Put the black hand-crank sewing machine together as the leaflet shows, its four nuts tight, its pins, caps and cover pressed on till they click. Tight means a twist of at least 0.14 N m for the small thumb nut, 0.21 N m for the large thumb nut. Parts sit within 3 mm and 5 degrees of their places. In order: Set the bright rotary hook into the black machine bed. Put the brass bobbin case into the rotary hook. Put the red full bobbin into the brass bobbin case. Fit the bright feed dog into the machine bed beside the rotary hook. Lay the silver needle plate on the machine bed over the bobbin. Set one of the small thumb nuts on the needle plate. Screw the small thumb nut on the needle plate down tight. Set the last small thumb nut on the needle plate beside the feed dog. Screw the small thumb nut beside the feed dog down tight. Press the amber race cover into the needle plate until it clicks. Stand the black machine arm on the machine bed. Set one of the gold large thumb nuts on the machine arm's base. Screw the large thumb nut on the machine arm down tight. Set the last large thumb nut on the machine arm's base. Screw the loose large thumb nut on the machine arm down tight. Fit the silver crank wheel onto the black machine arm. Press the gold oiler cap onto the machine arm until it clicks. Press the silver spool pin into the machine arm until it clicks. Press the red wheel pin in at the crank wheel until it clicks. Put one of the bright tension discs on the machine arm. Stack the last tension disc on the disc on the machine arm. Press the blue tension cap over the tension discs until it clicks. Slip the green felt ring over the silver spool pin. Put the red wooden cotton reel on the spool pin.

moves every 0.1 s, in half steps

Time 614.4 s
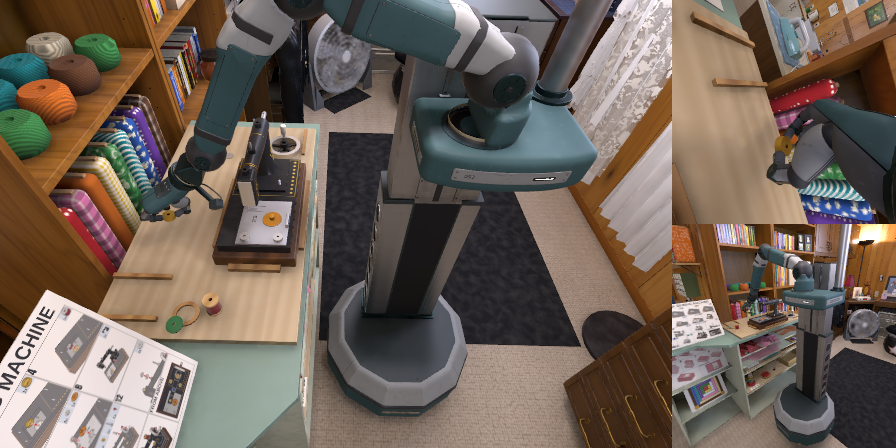C549 R406663400483594530408496462012t517527607i518564608m507544563e489540401

R577450464498488498500t501511495i502489495
R575450464498488498500
R575448464498488498500
R575448464498486498500
R575448464498486498500
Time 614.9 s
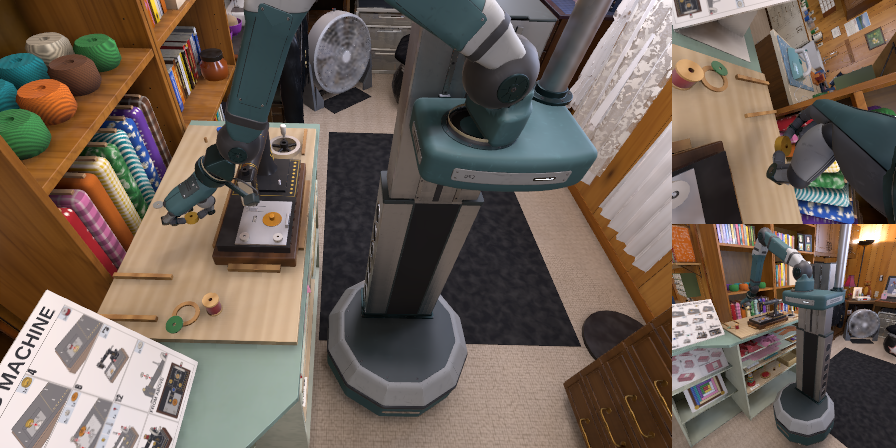C549 R428647384480594528413496452013t517527607i518564608m507545563e500521394

R573450466498486498500
R573448466498486498500
R573448464498484498500
R573448464498484498500
R571450464498482498500
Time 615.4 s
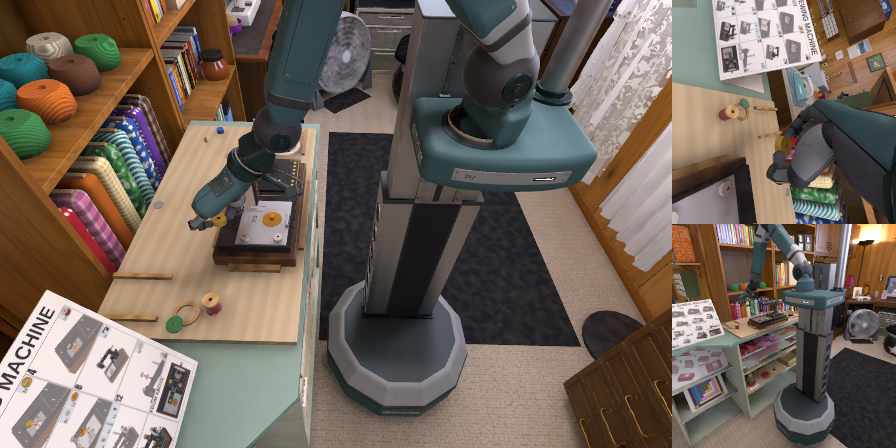C549 R447634370477594526419496441013t517527607i518564608m507545563e516506389

R569450466498482498500
R563454470498484498500
R555460476498484498500
R544468483498486498500
R530476491498490498500
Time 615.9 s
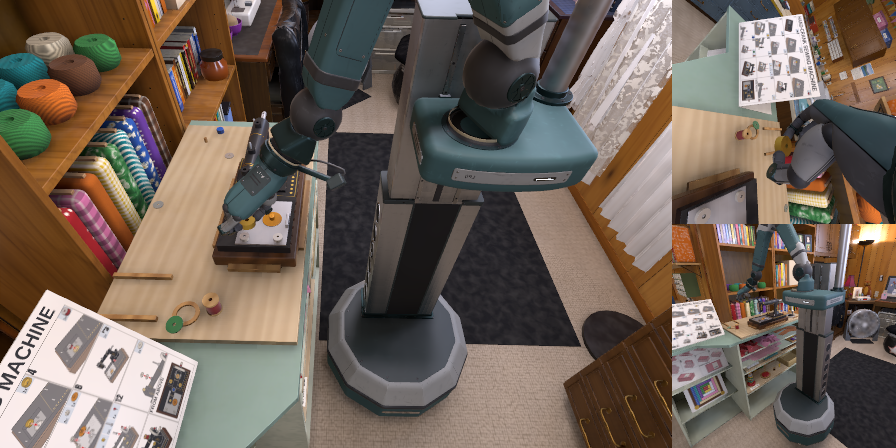C549 R463623359474594523427497431013t517527607i518564608m507545563e532496387

R514488502498494498500
Rt500507496i501492497
Rt500504497i501495499m500500499
hold
R493500520
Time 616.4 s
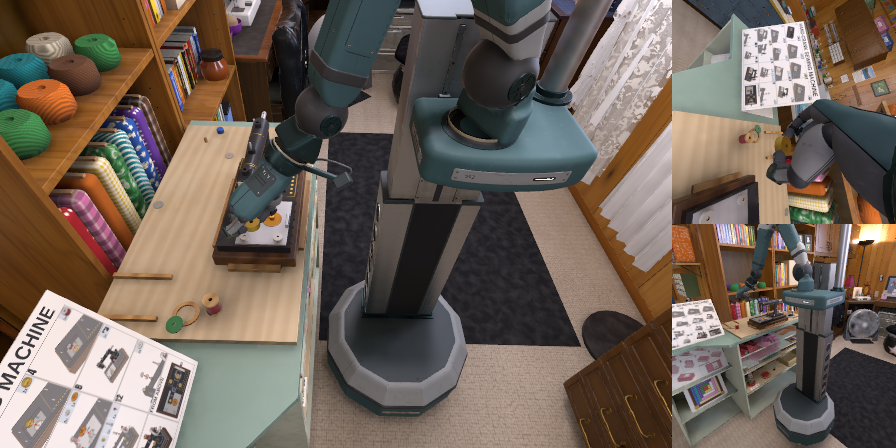C549 R465622357474594522428497430013t518527607i518565609m507545562e535494387

B494500500
B483500499
Ri501493497 B470500499
Rt499504497 B458500500
Rt499505497 B446500500
